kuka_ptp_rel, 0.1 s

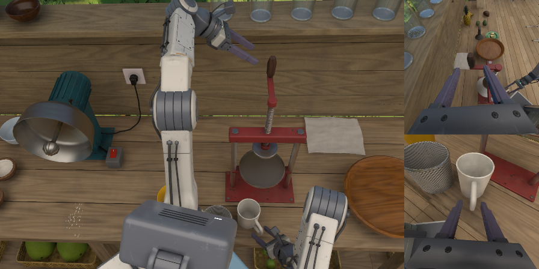R joints -31 70 125 138 61 -13, 550 142 45, 13 76 -64, 99 -17 0, 42. L joints 50 19 67 50 89 96, 708 407 613, 63 -44 -64, -57 -82 0, 54. Torso joints 875. Camera 116 -162 1292, 35 50 -79, 78 -62 -5

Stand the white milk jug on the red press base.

R: PTP_REL {A1 -0.67, A2 0.46, A3 -0.88, A4 0.43, A5 -0.21, A6 0.45}
